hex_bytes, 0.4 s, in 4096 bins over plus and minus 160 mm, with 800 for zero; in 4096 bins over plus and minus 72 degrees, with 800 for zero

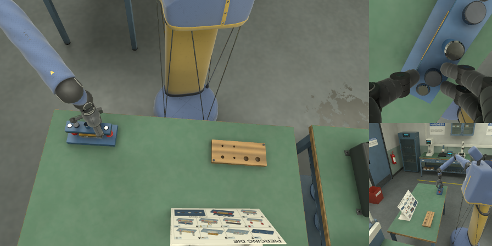R -320 1188 493, 0 100 1, -41 -1 91, 30, tips 0 -28 177, 15 24 177, -15 26 178. Base. Camera 1323, 7 91 40, 100 -7 0

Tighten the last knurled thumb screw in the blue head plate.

800811805800800800CAE8008008008008008008008008007FF7FE7FF
